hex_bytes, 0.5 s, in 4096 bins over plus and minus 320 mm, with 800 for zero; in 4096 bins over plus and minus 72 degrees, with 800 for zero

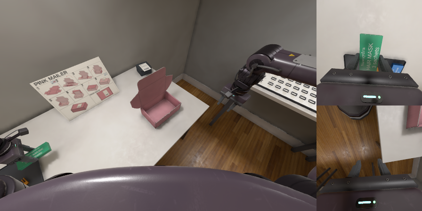R 369 480 341, 0 100 0, -61 0 80, 50. L -638 581 107, -1 100 0, 71 0 -70, 57. Base. Head 0 54. Camera 689, 0 81 58, 100 0 0

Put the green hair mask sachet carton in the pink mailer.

8008008008008008008BAB749607DB8037F982481B800800800800800
